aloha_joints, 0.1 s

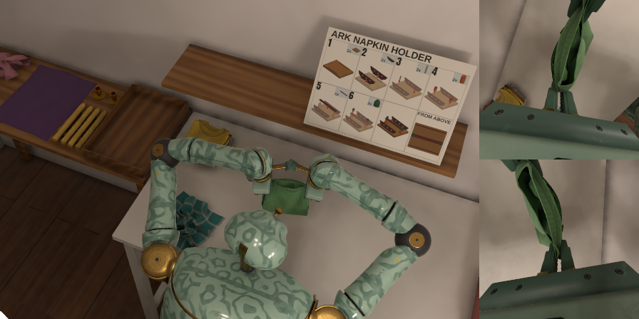R joints 136 31 -81 107 134 -105 11, 536 -60 230, 32 23 -92, 92 15 36, 8. L joints 134 26 -75 113 140 -123 56, 502 59 230, 38 -8 -92, -90 -27 -35, 7. Torso joints 122. Base. Camera -489 -245 1648, 58 23 -78, 38 -92 1
[2.345, 0.455, -1.311, 1.970, 2.438, -2.149, 0.983, 0.06, 2.375, 0.541, -1.417, 1.868, 2.347, -1.831, 0.196, 0.07, 0.122, 0.000, 0.000, 0.000]

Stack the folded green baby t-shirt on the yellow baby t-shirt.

[2.272, 0.470, -1.247, 1.964, 2.376, -2.166, 0.832, 0.07, 2.430, 0.538, -1.465, 1.914, 2.305, -1.811, 0.364, 0.05, 0.122, 0.000, 0.000, 0.000]
